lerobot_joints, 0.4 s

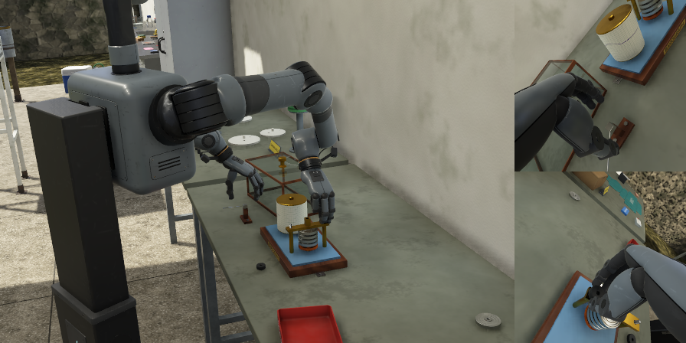R joints 92 23 -127 58 -66 84 -20, 536 -141 128, 0 -1 -100, -46 -89 1, 16, tips 16 27 123, 25 61 125, 6 59 124, -14 43 56. L joints 32 65 -57 101 76 -34 -17, 548 225 92, 0 -1 -100, -62 78 -1, 68, tips 17 -4 124, 27 -89 125, 6 -89 125, -16 -88 121. Torso joints 832. Base. Camera -629 -1216 837, 61 71 -34, 74 -67 -6
{"right_j1.pos": 92.1, "right_j2.pos": 22.8, "right_j3.pos": -127.0, "right_j4.pos": 57.7, "right_j5.pos": -66.2, "right_j6.pos": 84.2, "right_j7.pos": -20.2, "right_grip.pos": 16, "right_thumb_x.pos": 16.3, "right_thumb_y.pos": 27.4, "right_thumb_z.pos": 123.2, "right_index_x.pos": 24.7, "right_index_y.pos": 60.7, "right_index_z.pos": 125.3, "right_middle_x.pos": 5.6, "right_middle_y.pos": 58.7, "right_middle_z.pos": 124.4, "right_ring_x.pos": -13.5, "right_ring_y.pos": 42.7, "right_ring_z.pos": 56.4, "left_j1.pos": 31.5, "left_j2.pos": 65.1, "left_j3.pos": -57.4, "left_j4.pos": 101.4, "left_j5.pos": 75.5, "left_j6.pos": -34.0, "left_j7.pos": -16.5, "left_grip.pos": 71, "left_thumb_x.pos": 16.9, "left_thumb_y.pos": -4.4, "left_thumb_z.pos": 123.7, "left_index_x.pos": 27.4, "left_index_y.pos": -88.8, "left_index_z.pos": 124.6, "left_middle_x.pos": 5.6, "left_middle_y.pos": -88.9, "left_middle_z.pos": 124.7, "left_ring_x.pos": -16.3, "left_ring_y.pos": -88.5, "left_ring_z.pos": 121.1, "t1.pos": 832.3, "forward.pos": 0.0, "left.pos": 0.0, "turn_left.pos": 0.0}

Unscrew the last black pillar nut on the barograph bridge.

{"right_j1.pos": 99.3, "right_j2.pos": 28.6, "right_j3.pos": -127.3, "right_j4.pos": 81.4, "right_j5.pos": -95.4, "right_j6.pos": 68.1, "right_j7.pos": -38.5, "right_grip.pos": 1, "right_thumb_x.pos": 21.2, "right_thumb_y.pos": 60.9, "right_thumb_z.pos": 109.4, "right_index_x.pos": 22.7, "right_index_y.pos": 40.6, "right_index_z.pos": 117.3, "right_middle_x.pos": 5.6, "right_middle_y.pos": 43.5, "right_middle_z.pos": 116.4, "right_ring_x.pos": -13.4, "right_ring_y.pos": 42.5, "right_ring_z.pos": 56.5, "left_j1.pos": 31.6, "left_j2.pos": 64.9, "left_j3.pos": -57.5, "left_j4.pos": 101.1, "left_j5.pos": 75.6, "left_j6.pos": -34.0, "left_j7.pos": -16.7, "left_grip.pos": 71, "left_thumb_x.pos": 16.8, "left_thumb_y.pos": -4.5, "left_thumb_z.pos": 123.7, "left_index_x.pos": 27.4, "left_index_y.pos": -89.3, "left_index_z.pos": 124.6, "left_middle_x.pos": 5.6, "left_middle_y.pos": -89.1, "left_middle_z.pos": 124.7, "left_ring_x.pos": -16.1, "left_ring_y.pos": -88.7, "left_ring_z.pos": 121.1, "t1.pos": 832.5, "forward.pos": 0.0, "left.pos": 0.0, "turn_left.pos": 0.0}
